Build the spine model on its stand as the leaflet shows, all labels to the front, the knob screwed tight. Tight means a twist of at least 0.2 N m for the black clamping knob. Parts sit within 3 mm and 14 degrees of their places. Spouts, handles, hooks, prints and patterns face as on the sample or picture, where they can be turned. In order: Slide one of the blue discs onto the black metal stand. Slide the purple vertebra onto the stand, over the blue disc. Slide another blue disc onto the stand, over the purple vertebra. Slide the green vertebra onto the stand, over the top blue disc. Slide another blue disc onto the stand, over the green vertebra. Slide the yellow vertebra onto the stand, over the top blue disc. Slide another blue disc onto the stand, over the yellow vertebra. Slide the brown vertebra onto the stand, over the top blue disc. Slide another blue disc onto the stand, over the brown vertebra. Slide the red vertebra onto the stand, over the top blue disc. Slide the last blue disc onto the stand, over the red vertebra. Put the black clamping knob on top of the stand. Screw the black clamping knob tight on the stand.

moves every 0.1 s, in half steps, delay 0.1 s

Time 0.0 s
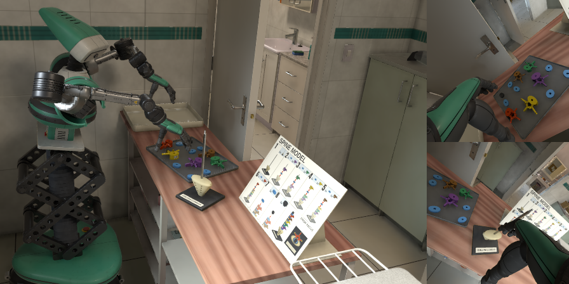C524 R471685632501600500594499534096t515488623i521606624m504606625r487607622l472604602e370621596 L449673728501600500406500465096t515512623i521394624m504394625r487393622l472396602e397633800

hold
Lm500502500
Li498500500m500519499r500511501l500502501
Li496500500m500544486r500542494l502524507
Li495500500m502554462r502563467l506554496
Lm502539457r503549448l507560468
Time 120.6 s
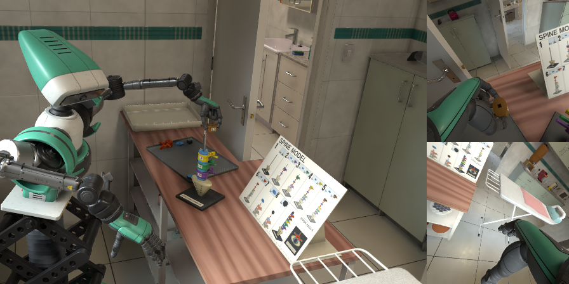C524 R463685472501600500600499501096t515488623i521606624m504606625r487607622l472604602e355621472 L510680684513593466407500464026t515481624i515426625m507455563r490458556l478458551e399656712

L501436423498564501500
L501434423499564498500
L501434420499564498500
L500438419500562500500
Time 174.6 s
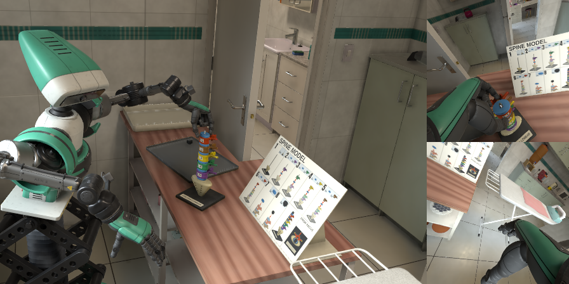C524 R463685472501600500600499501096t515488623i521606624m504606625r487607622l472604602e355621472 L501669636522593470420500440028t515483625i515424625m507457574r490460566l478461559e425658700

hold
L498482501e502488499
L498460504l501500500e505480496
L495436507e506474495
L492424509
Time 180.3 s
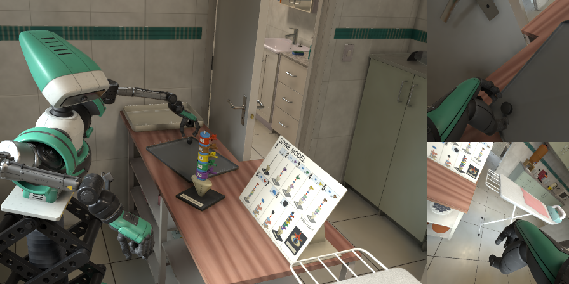C524 R463685472501600500600499501014t515526624i515567625m506544574r490540566l479539560e355622473 L484727764500600499406500465043t515482624i523425625m506424625r490460566l479461560e391661714

hold
hold
hold
L503510498
L506520498
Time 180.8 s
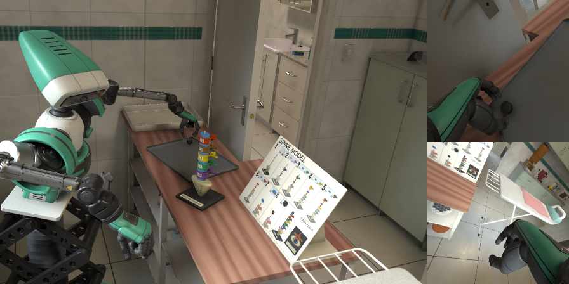C524 R463685472501600500600499501014t515526624i515567625m506544574r490540566l479539560e355622473 L484728764500600500406500465043t515482624i523425625m506424625r490460566l479461560e391661713

L506530498
L503532500t500497500i500503500m500503500
L500530500t500492500i500509500m500508500
L500522500t500494500i500506500m500506500
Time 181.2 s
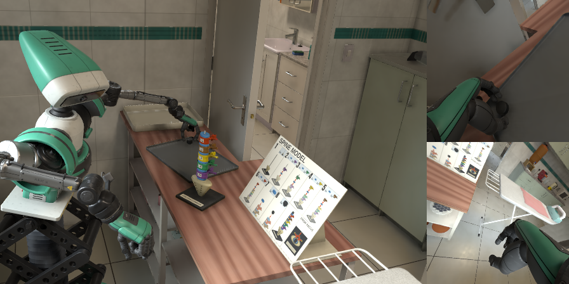C524 R463685472501600500600499501014t515526624i515567625m506544574r490540566l479539560e355622473 L485735764500600500406500465036t515479624i523428626m506428625r490460566l479461560e394663713

L500512500t500494499m500502499r500500499l500500499
Lt500499500i500502500m500502500r501500500l501500500
Lt500497500i500505500m500504500r501500500
hold
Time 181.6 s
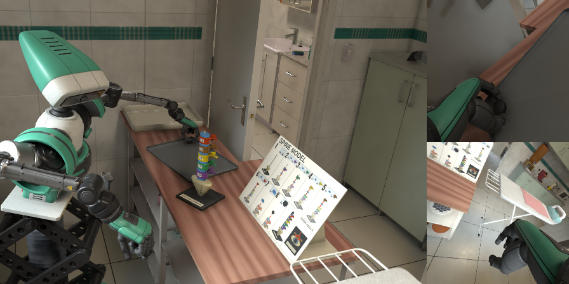C524 R463685472501600500600499501014t515526624i515567625m506544574r490540566l479539560e355622473 L485736764500600500406500465028t515475624i523432626m506431625r490460566l479461560e395664713

Lt500499500i500501500m500501500r499500500
Lt500492498i500503499m500502499r499500499l500500499
Lt501486496i499506498m500505498r499500497l500500497
Lt502483495i499508497m500507497r500500497
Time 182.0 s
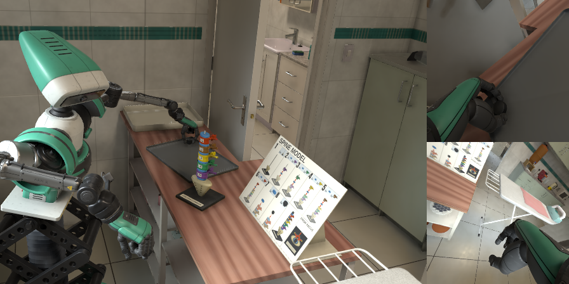C524 R463685472501600500600499501014t515526624i515567625m506544574r490540566l479539560e355622473 L485736764500600500406500465025t515474624i524434626m506433625r490460565l479461559e395664713

Lr500500497l501500497
Li499509498m499508497r500500497
Lr500500497l500500498
R501500502501500502500 L500496500t501489497i499507498m500506498r500500497l500500498
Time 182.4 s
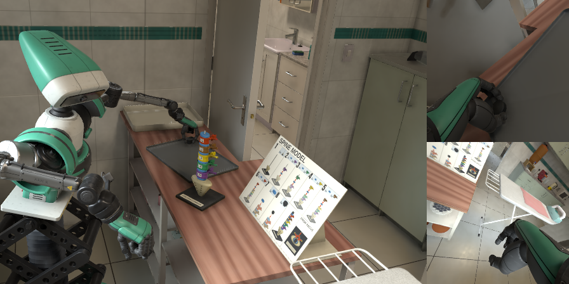C524 R463685472501600500600499501014t515526624i515567625m506544574r490540566l479539560e355622473 L485736764500600500406500465024t516472624i524435625m506433625r490460561l479461556e395664713

R510500513504496502500 L500480500t500490498r500499497l500500498
R525502529508492501500 L500460497i499506498r500499497l500499498
R546508552518486501500 L503430488500506500500l500499498
R567514575527480502500 L506406469500512500500
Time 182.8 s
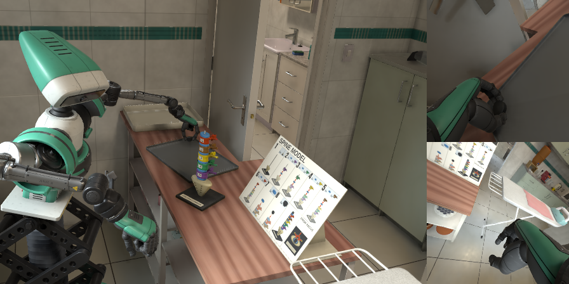C524 R466685476500600504600500504014t515526624i515567625m506544574r490540566l479539560e358623471 L485731763500600500406500465024t515473624i524435625m506433625r490459558l479460553e393663713

R581518589532476505500 L512402437500516500500t501488497m500505499r500499499l500499499
R585520598535474506500 L515414406500518500500t502486497i499506499l500499499
R579524606535474506500 L520424390498520501500t502485496i499507498m500507498r500499499l500499499
R569526614533472507500 L519428386498520501500t502484496i498508498m499508497r499499499
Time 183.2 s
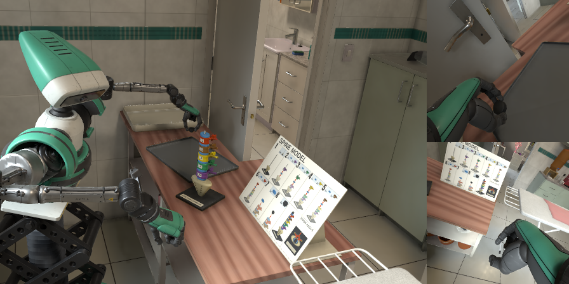C524 R482689496493596526598501522014t515526624i515567625m506544574r490540566l479539560e377637460 L487712749500600501403500476024t515473624i524435625m507433625r490459557l478459551e386657714

R558528619533474510500 L519430386498522501500i498509498r499499499
R552530624534474511500 L521430384497522500500r500499499
R546532629530476509500 L521430384497522500500
R538532633525480509500e593586557 L520430383498522501500
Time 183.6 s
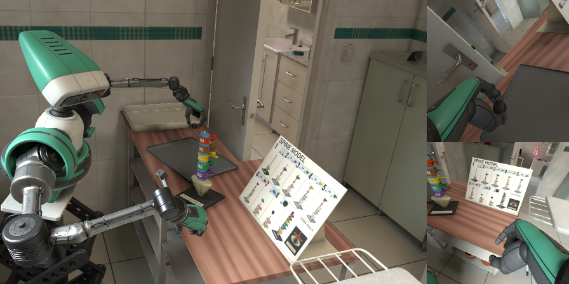C524 R493695520479587546592501540014t515526624i515567625m506544574r490540566l479539560e401669460 L491698726500600500400500491024t515473624i523435626m506433625r490457556l478458551e383654714

R530532635514488504500e576558555 L520428383498522501500
R524530634e566542552 L520428383497520500500
R520532635 L519430386497520500500
R518532633 L519430386498522501500e556504494
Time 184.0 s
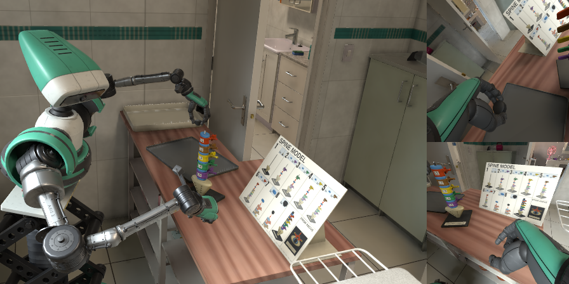C524 R500701548473582550588500547014t515526624i515567625m506544574r490540566l479539560e418683471 L494683702500600500400500506024t515473624i523435626m506433625r490457555l478458551e388655714

R517532634 L521430384500522500500e564496490
R514534634 L521428384500520500500t501489497i499506498m500505498
R514536634 L518430384500520500500
R516532633502502499500 L519428386498522501500
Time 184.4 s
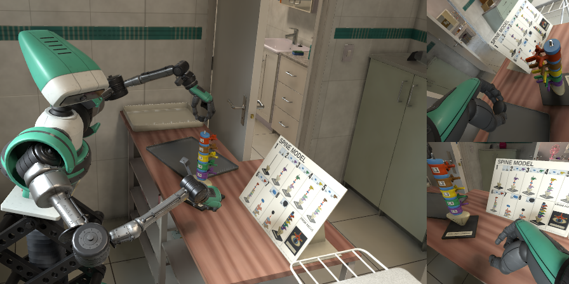C524 R503709575473582550588501547014t515526624i515567625m506544574r490540566l479539560e430690485 L498669678500600500402500520024t515473624i523435626m506433625r490457555l478458551e401655712

R514534634 L520438383498522501500
R514534634 L518450381500520500500e580484460
R514538631 L517474390499518498500e561482465
R514546624 L514496405499514498500e551494468
